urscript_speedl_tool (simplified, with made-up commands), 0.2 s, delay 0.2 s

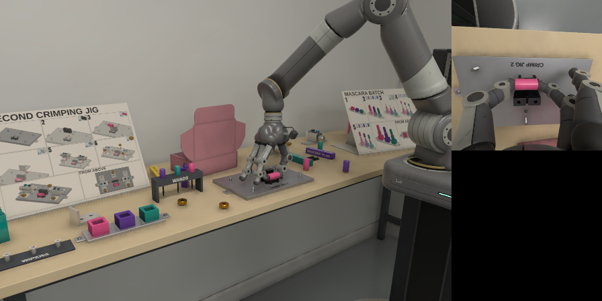R 158 390 1125, 1 99 -13, -83 -6 -56, 38, tips 0 -33 175, 30 91 178, 0 29 176, -30 101 174. Base. Camera 1283, 0 27 96, 100 0 0

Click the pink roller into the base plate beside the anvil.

speedl(in_tool([-0.002, 0.000, 0.014, 0.00, 0.00, 0.00]), a=5)
rq_move(217)
set_thumb([0.000, 0.040, -0.032])
set_index([0.000, 0.006, -0.003])
set_middle([0.000, -0.041, -0.046])
set_ring([0.000, 0.000, 0.000])
set_base([0.000, 0.000, 0.00])
